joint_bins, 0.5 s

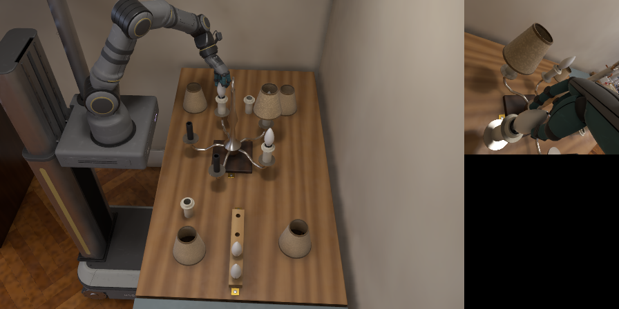R joints -14 24 36 108 125 -71 -53, 409 206 232, 1 0 -100, 65 -76 0, 8, tips 2 23 105, 24 50 105, 6 38 58. Torso joints 590. Base. Camera 481 -927 1165, -2 65 -76, 100 4 1

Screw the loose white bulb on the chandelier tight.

128 128 128 128 128 128 128 0 132 128 127 124 129 128 128 128 128 128 128 128 128
